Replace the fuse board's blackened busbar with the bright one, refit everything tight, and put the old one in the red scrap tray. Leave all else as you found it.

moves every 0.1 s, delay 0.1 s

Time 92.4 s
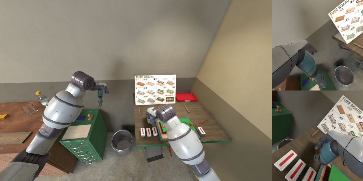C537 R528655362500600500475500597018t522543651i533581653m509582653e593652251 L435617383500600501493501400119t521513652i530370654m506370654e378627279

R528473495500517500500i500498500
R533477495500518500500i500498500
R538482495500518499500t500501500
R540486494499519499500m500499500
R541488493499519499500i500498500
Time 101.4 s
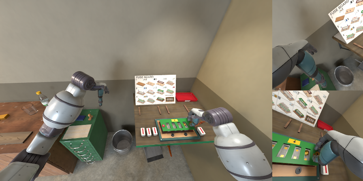C537 R604649352500600500526500597026t524534653i534580654m509581654e622642224 L435617383500600501493501400119t521513652i530370654m506370654e378628279

R512500521500503500500t496501500
R499500523500504500500
R488500519500504500500t500503499
R479500510500503499500t503503499
R475500500500503499500t505501500
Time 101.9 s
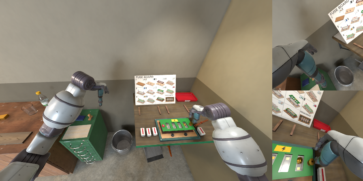C537 R606649361500600500532500595024t516536652i534581655m509581654e619642234 L435617383500600501493501400119t521513652i530370654m506370654e378627279

R479501487500504500500t506498501
R487501479500504500500t505495502
R500500475500504500500t502493502
R511499478500503500500t500493502
R520500488t499496501
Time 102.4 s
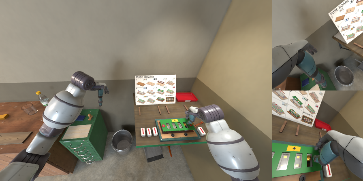C537 R601649353500600500538500592024t524536653i534581655m509581654e617645227 L435617383500600501493501400119t521513652i530370654m506370654e379627279

R524501498t498498500
R522500502t498501499
R514500500t498503499
R491501497
R472502495i500501500
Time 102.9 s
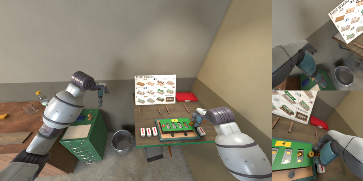C537 R609649352500600500539500592026t522534653i534580655m509581654e619643224 L435617383500600501493501400119t521513652i530370654m506370654e378627279

R474501496
R489500498
hold
hold
hold
